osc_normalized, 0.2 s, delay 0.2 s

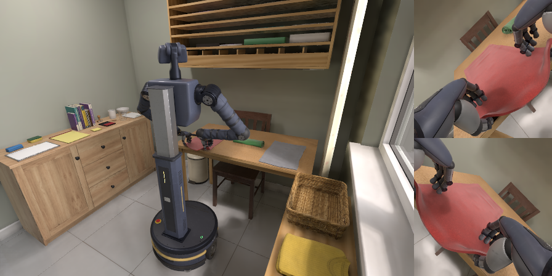R 315 -63 68, 19 -1 -98, 97 14 19, 30, tips 15 23 124, 21 67 125, 4 67 125, -13 68 122, -28 66 109. L 331 121 69, 19 -2 -98, -93 30 -19, 33, tips 15 -21 124, 21 -70 126, 4 -67 125, -12 -68 121, -28 -90 109. Base. Camera -1065 -738 788, 83 40 -39, 42 -91 -3

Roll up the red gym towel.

[-0.016, 0.001, -0.001, -0.004, 0.041, -0.001, 0.66, 0.000, 0.014, 0.000, 0.000, -0.020, 0.000, 0.000, -0.020, 0.000, 0.000, -0.024, 0.000, 0.000, -0.020, 0.000, -0.014, -0.001, -0.004, -0.004, 0.037, -0.001, 0.60, 0.000, -0.014, 0.000, 0.000, 0.024, 0.000, 0.000, 0.020, 0.000, 0.000, 0.020, 0.000, 0.000, 0.000, 0.000, 0.000, 0.000, 0.000]
